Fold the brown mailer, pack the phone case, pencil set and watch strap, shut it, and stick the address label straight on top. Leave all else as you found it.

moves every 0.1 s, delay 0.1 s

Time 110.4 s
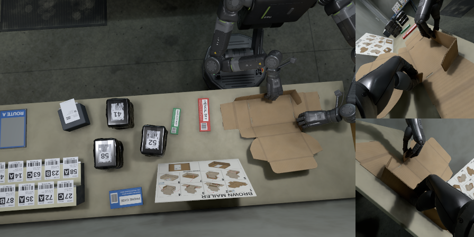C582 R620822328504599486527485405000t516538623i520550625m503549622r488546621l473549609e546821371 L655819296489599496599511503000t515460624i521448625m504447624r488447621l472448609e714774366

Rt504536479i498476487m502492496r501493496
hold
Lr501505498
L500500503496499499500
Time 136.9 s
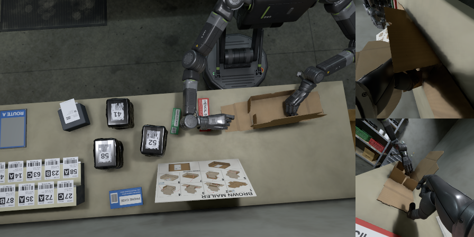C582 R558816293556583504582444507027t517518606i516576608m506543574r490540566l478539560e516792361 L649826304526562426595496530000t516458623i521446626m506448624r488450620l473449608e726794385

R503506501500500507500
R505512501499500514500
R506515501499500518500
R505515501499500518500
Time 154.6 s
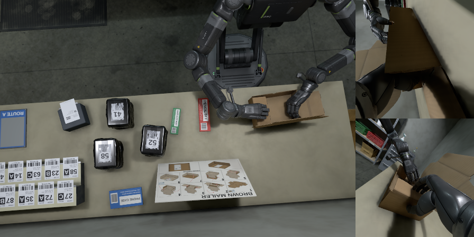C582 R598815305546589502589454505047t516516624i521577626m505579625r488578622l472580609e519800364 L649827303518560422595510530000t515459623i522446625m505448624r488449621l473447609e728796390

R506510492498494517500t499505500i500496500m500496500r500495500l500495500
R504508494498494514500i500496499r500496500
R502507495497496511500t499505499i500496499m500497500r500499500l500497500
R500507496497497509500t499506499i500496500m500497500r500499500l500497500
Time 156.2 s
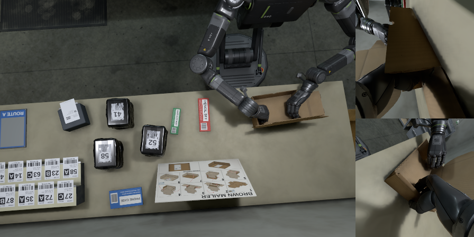C582 R598825300498597478597507522024t515530623i521569625m504569625r488568622l473567609e525791356 L649827303518560422595510530000t515459623i522446625m505448624r488449621l473447609e728796390

R498504497502500493500t501508498i500490498m500496499
R498504497502501492500t501509498i500489498m500496499
R498503497502501492500t501510498i499489498m500496499
R497504497502500492500t501511497i499488497m500496499
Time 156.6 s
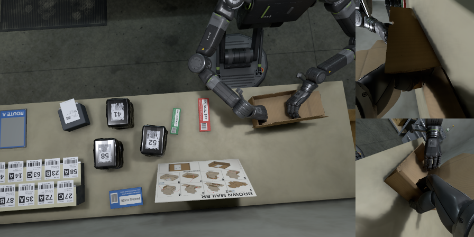C582 R597825300508598480597496522021t516531623i521568625m504567625r488566621l473566609e523793358 L649827303518560422595510530000t515459623i522446625m505448624r488449621l473447609e728796390

R498504497502500493500t502512497i499487497m500495499l500499500
Rt502512496i499486496m500494498r500499500
R500503497501500498500t502513497i499485496m500493498l500499500
Rt502514496i499485495l500499500
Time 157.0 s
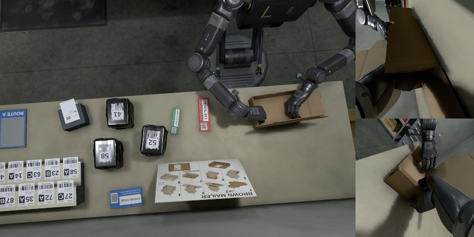C582 R597825300517597482597487522018t515534622i521568625m504567625r488566621l473565609e522796360 L649827303518559422595510530000t515459623i522446625m505448624r488450621l473447609e728796390

hold
Rt503515495i499484495m500492497r500499500l500499500
Rt503516495i499483495r500498500
Rt503517494
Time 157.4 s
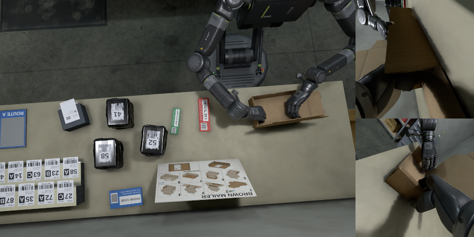C582 R597825300517597482597487522017t515535622i521567625m504566625r488565621l472564609e522796360 L649827303518559422595510530000t515459623i522446625m505448624r488450621l473447609e728796390

Rt504518493i500483494m501492496r500498500
Rt504519493i500482494m501492496r500498500
hold
Rt504520493i499482494m500492497r500497499
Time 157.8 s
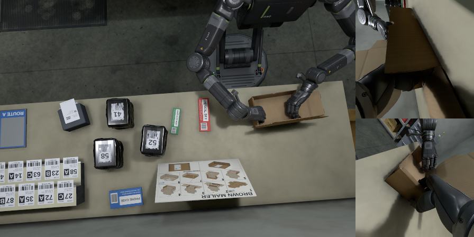C582 R596826300517597482597487522014t515536622i521566625m504565624r488564621l472563609e522796360 L649827303518559422595510530000t515459623i522446625m505448624r488450621l473447609e728796390

Rt504521492i499481493m500492497r500496499
R503502498500500503500t502511496i499491497m500496498r500498500e500494497
R504502498498500511500t500499500i500501500m500501500r500501500
R505502499497500516500t500499500r500502500l500501500
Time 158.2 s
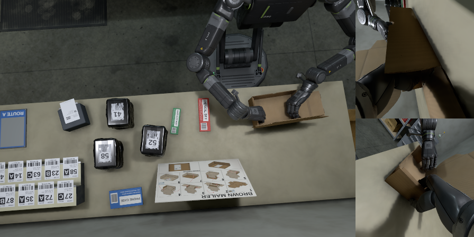C582 R596826300515597482597489522014t515536622i522565625m504564624r488563621l472563609e522795359 L649827303519559422595509530000t515459623i522446625m505448624r488450621l473447609e728796390

R505502499497500518500t500499500i500501500m500502500r500503500l500502500
R504502498498500515500t500499500i500501500m500502500r500503500l500503500
R502501498t500499500i500502500m500503500r500503500l500504500
Rt499499500
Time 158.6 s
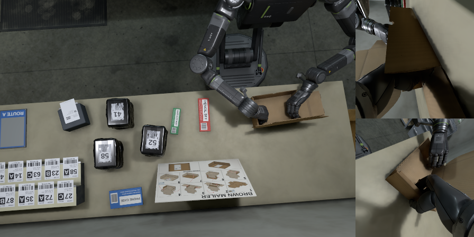C582 R597826300493597477597512522021t516532623i522569625m504567624r488566621l472565609e525789355 L649827303518559422595510530000t515459623i522446625m505448624r488450621l473447609e728796390

hold
Rt499495502i499499500m500497501r500496500l500495500
hold
Rt500496501m500499501r500496500l500494500
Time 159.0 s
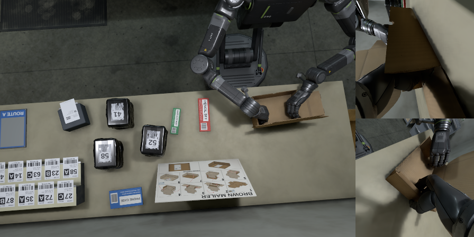C582 R597826300492597477597514522025t515530623i521571626m504568625r487567621l472567609e526789355 L649827303518559422595510530000t515459623i522446625m505448624r488450621l473447609e728796390

Rt502515496i500491498m500497499r500499500l500502500
Rt504532488i500482495m500493497
Rt505540479i499476491m500489495r500501500
Rt505535482
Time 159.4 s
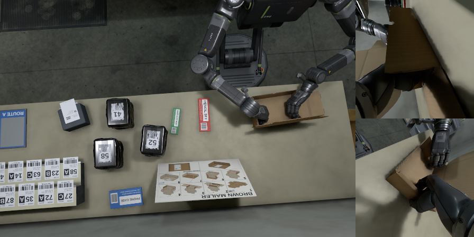C582 R597826300491597477597514522016t516535623i521567625m504566625r487563621l472565609e525789355 L649827303518560422595510530000t515459623i522446625m505448624r488450621l473447609e728796390

R504500499500500500500t505533482i499477491m501489496r500498500l500498500
R504499499500500497500t505531483m501489496
R504499499501500492500t505531483i499476491m501488496r500497500l500497500
R503499499502500488500
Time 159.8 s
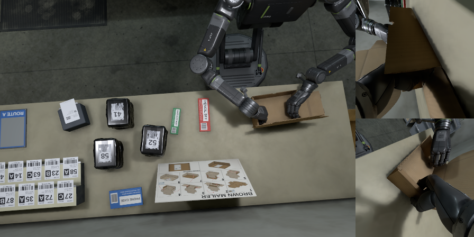C582 R596826300492597477597513521009t515539621i522564625m505563624r487562621l472564609e525789355 L649827303518559422595510530000t515459623i522446625m505448624r488450621l473447608e728796390

R502499499503500487500t505532482
R502499499503499487500r501494498
R503499498503499486500
R503500498503500486500
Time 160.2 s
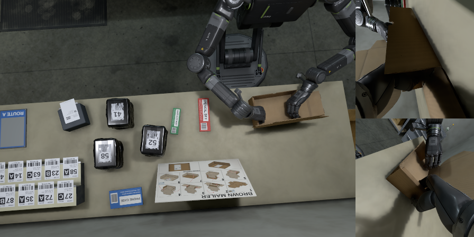C582 R596826300509598481598496522008t515540621i520563625m505563625r487562622l472562609e522793358 L649827303518559422595510530000t515459623i522446625m505448624r488450621l473447608e728796390

R503499499503500486500
R504499499502500491500
R505499499500500499500t506530484r500492497l501498499
R507498499499500504500
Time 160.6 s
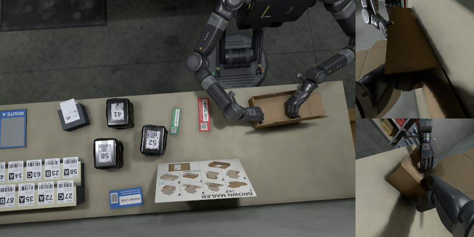C582 R595826300524596485596479521007t514541621i520562625m505562625r488562622l472563610e521797361 L649827303519559422595510530000t515459623i522446625m505448624r488450621l473447608e728796390

R507498499498500506500
R506498499498500505500
hold
R505499499500500500500
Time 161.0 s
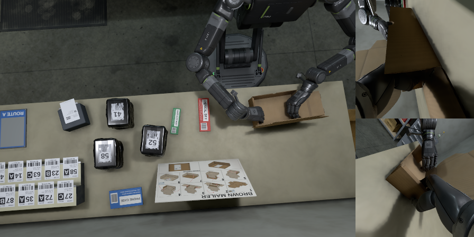C582 R596826300516597482597488522007t515540621i520562625m505562625r487561622l473562609e521795360 L649827303519559422595510530000t515459623i522446625m505448624r488450621l473447608e728796390

hold
R505499499
R505498500496500499500
R505498500488500499500
R505497501482501499500t506530484i500480491r501492497l499499500
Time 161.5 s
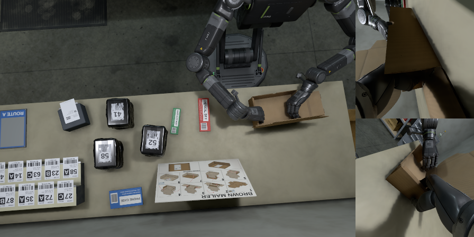C582 R596826300515597480597489522007t515540621i520562624m505562625r487561622l473562609e521795360 L649827303519559422595510530000t515459623i522446625m505448624r488450621l473447608e728796390

R505497501480501499500
R505497500479500498500
R504497499479500498500e484505517
R504497499479501498500t506530484i501481492r501494498l501501500e484505517
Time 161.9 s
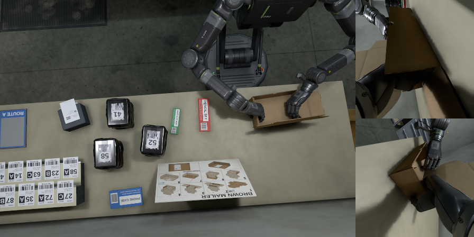C582 R596825299516588455597494524006t515540621i519561624m505561625r487560621l472561609e514798366 L649827303519559422595510530000t515459623i522446625m505448624r488450621l473447608e728796390

R504498499479501498500
R503499499481501498500
R503500498484500498500t504531484r500496498l500499500
R503501498488500499500t502533483i499480492m499489496r500493497
